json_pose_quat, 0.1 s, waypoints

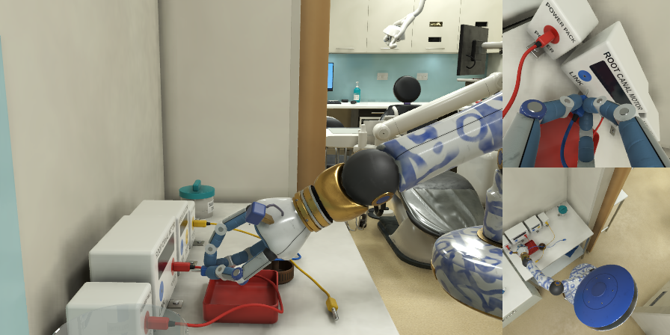R 583 426 989, 84 4 -54, 30 -86 40, 5, tips 0 -15 145, 3 1 144, -12 7 145. Base. Camera 384 1070 1269, 21 -96 -20, -98 -22 0
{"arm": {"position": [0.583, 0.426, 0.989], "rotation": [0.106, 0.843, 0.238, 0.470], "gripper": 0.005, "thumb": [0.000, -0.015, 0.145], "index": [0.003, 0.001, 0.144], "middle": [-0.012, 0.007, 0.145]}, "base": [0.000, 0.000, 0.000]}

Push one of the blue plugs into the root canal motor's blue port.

{"arm": {"position": [0.602, 0.433, 0.957], "rotation": [0.127, 0.849, 0.203, 0.471], "gripper": 0.000, "thumb": [0.000, -0.009, 0.143], "index": [0.004, 0.001, 0.145], "middle": [-0.007, 0.000, 0.142]}}
